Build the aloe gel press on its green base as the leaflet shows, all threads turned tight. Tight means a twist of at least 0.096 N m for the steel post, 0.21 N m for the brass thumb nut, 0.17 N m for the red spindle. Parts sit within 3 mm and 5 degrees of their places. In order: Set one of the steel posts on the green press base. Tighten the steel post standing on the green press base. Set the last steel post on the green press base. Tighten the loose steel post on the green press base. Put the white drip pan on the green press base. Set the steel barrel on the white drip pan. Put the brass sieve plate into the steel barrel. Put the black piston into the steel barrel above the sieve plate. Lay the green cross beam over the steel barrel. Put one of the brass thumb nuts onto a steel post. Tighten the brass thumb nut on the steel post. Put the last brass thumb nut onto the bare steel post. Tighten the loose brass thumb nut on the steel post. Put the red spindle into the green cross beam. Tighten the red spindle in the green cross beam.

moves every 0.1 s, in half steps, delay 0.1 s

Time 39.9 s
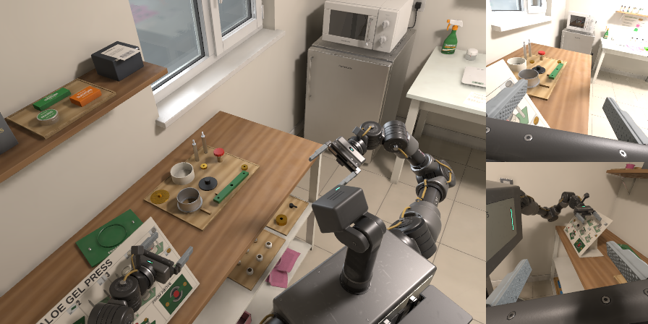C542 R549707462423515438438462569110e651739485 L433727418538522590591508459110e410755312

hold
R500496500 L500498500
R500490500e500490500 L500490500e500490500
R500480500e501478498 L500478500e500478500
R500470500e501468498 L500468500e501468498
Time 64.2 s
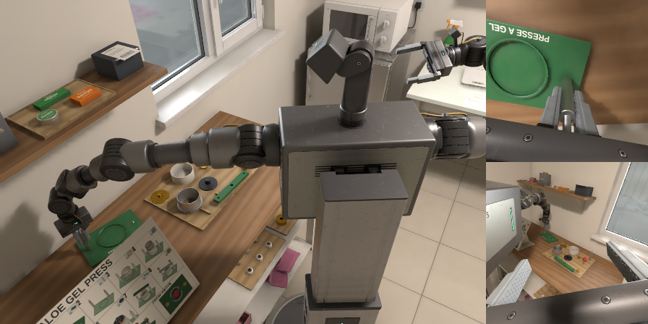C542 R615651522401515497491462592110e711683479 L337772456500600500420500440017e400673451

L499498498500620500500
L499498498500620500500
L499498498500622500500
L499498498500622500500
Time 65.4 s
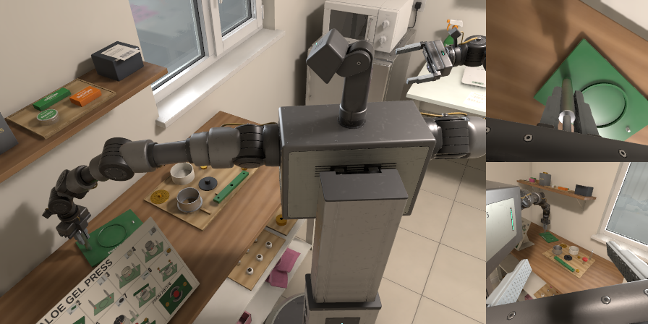C542 R615651522401515497491462592110e711683479 L337772456500600500545500589017e399673451

L501500497499622498500
L501500497499620498500
L501500496499622498500
L501500496500622500500
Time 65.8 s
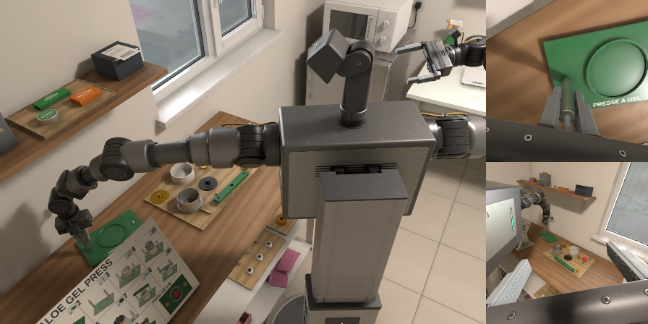C542 R615651522401515497491462592110e711683479 L337772456500600500598500520017e399673451

L501500496500620500500
L499500498499620498500
L499500498500622500500
L499500498500594500500
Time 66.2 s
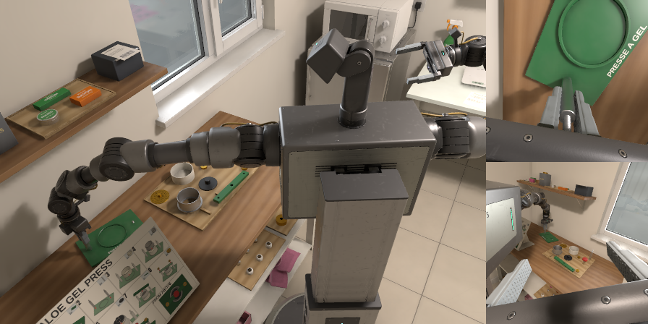C542 R615651522401515497491462592110e711683479 L337772456500600500577500436017e400673451

L499498498500546500500
L499498498500512500500
hold
hold
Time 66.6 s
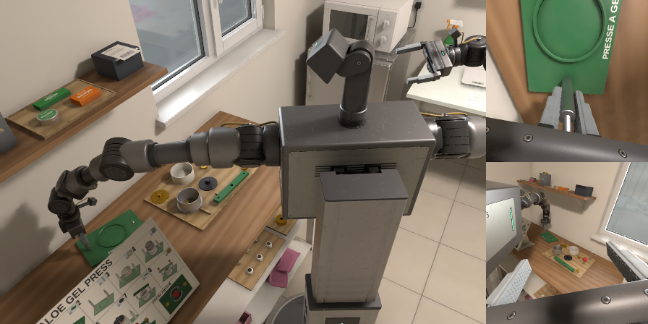C542 R615651522401515497491462592110e711683479 L337772456500600500553500415017e399673451

L499498496500500500513
hold
hold
hold
L501502502500472500500
